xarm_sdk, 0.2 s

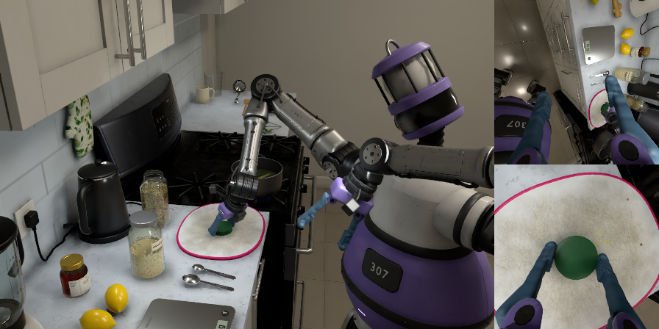R 313 -508 29, 7 -49 -87, -99 -14 0, 66. L 370 -15 280, 37 -32 -87, 67 -55 50, 90. Camera 1011 585 828, -54 -74 -41, -81 59 0
right.set_servo_cartesian([312.9, -507.7, 29.1, -179.9, -29.9, -82.2])
right.set_gripper_position(558)
left.set_servo_cartesian([369.9, -15.0, 279.7, 150.3, 0.6, 50.2])
left.set_gripper_position(767)

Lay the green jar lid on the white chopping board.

right.set_servo_cartesian([312.9, -507.7, 28.9, -180.0, -30.0, -82.2])
right.set_gripper_position(712)
left.set_servo_cartesian([369.9, -15.0, 279.6, 150.3, 0.6, 50.2])
